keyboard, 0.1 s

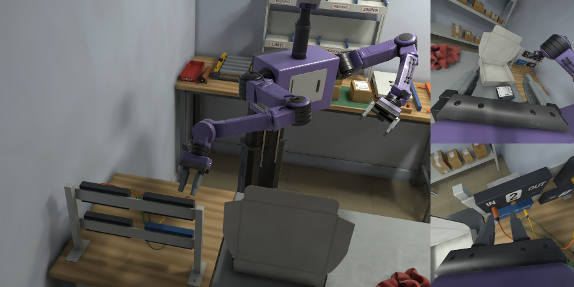R -51 951 1208, -26 74 -62, -92 0 39, 35. L 634 825 1483, -63 25 -73, -77 -32 55, 94. Base. Camera 1222, 2 53 85, 100 -4 0

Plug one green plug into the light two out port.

R> a4 r2 w7 i1 e4
